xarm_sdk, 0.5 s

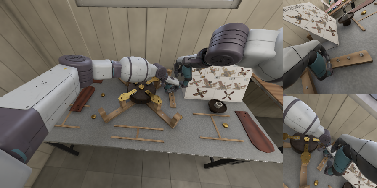R 640 -112 275, 1 1 -100, 96 28 1, 22, tips 24 28 133, 25 87 135, 9 54 92. L 806 -134 13, 3 -6 -100, -38 92 -7, 0, tips 24 -44 133, 27 -73 136, 8 -54 93. Base. Camera 218 13 614, 66 11 -75, 16 -99 0
right.set_servo_cartesian([639.8, -112.2, 274.7, 179.1, -0.3, 106.4])
right.set_gripper_position(158)
right.move_thumb(24.3, 28.2, 133.4)
right.move_index(25.1, 87.2, 134.8)
right.move_middle(8.7, 54.2, 92.4)
left.set_servo_cartesian([806.0, -133.8, 13.2, -176.0, 0.1, -157.5])
left.set_gripper_position(0)
left.move_thumb(24.3, -43.7, 133.1)
left.move_index(26.8, -72.7, 135.6)
left.move_middle(8.5, -54.2, 92.6)
base.move(0.0, 0.0, 0.0)

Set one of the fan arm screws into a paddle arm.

right.set_servo_cartesian([640.2, -112.3, 274.7, 179.2, -0.3, 106.4])
right.set_gripper_position(157)
right.move_thumb(24.4, 28.2, 133.4)
right.move_index(25.0, 87.2, 134.8)
right.move_middle(8.8, 54.2, 92.5)
left.set_servo_cartesian([805.9, -132.0, 31.5, -176.0, 0.1, -157.5])
left.move_thumb(24.2, -44.7, 132.4)
left.move_index(27.1, -69.8, 135.0)
left.move_middle(8.5, -54.2, 89.6)
base.move(0.2, -0.1, 0.0)
